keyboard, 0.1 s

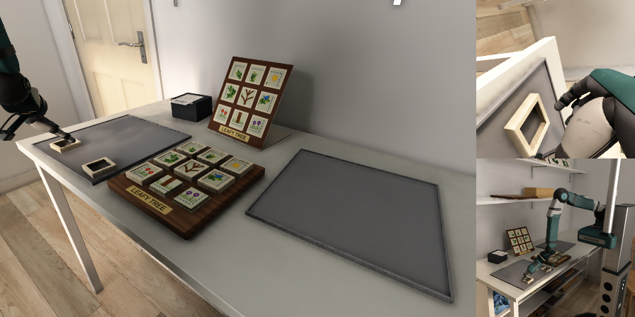R -504 308 658, 32 82 48, -84 0 55, 47, tips 15 4 124, 15 89 126, 6 44 75. Camera 351, 1 50 87, 100 -2 0

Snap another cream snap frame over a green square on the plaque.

> f1
